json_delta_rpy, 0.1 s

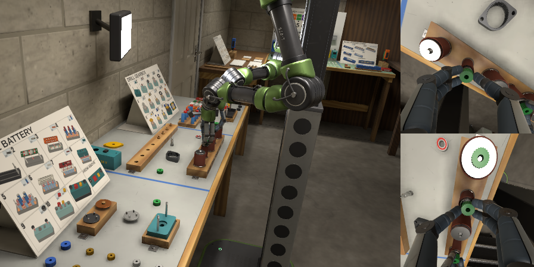R 243 -68 107, -1 0 -100, -95 -32 1, 17, tips 0 -18 145, 12 17 146, -12 16 146. L 240 92 107, 0 1 -100, 48 -88 -1, 17, tips 0 18 145, 12 -16 146, -12 -16 146. Base. Camera -20 1394 648, 20 -91 -36, -97 -24 8

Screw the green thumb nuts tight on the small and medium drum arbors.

{"right": {"position": {"x": -0.1, "y": -0.5, "z": 0.3}, "rotation": {"roll": -0.1, "pitch": -0.4, "yaw": -11.8}, "grip": 0.01}, "left": {"position": {"x": -0.5, "y": -1.0, "z": 0.3}, "rotation": {"roll": -0.2, "pitch": 0.3, "yaw": -11.9}, "grip": 0.01, "thumb": {"thumb_x": 0.0, "thumb_y": -1.1, "thumb_z": -0.4}, "middle": {"middle_x": 0.0, "middle_y": 1.8, "middle_z": -1.0}}}
